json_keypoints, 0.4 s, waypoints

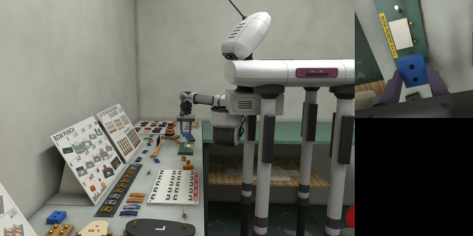R 431 -569 96, 1 0 -100, 100 -1 1, 41. Base. Camera 365 1186 516, 7 -98 -18, -100 -7 -1
{"arm": {"points": [429.2, -569.0, 215.5, 400.0, -568.7, 95.2, 461.2, -569.5, 95.9]}, "base": [0.0, 0.0, 0.000]}

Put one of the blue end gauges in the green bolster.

{"arm": {"points": [427.0, -566.9, 213.1, 402.8, -566.8, 92.8, 454.0, -567.5, 93.4]}, "base": [0.1, -0.1, 0.000]}
